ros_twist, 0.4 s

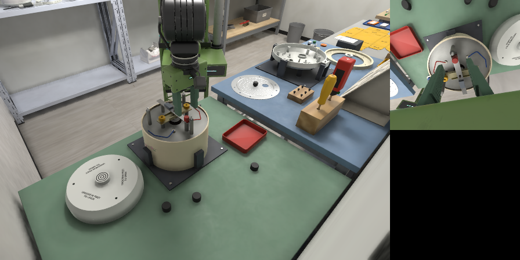R 809 -9 194, 0 0 -100, 62 -78 0, 48. Base. Camera 1347 -14 585, -75 4 -66, 5 100 0

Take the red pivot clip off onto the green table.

twist: {linear: {x: 0.000, y: 0.000, z: -0.045}, angular: {x: 0.00, y: 0.00, z: 0.00}}
gripper: {position: 0.028}
cmd_vel: {linear: {x: 0.000, y: 0.000}, angular: {z: 0.000}}
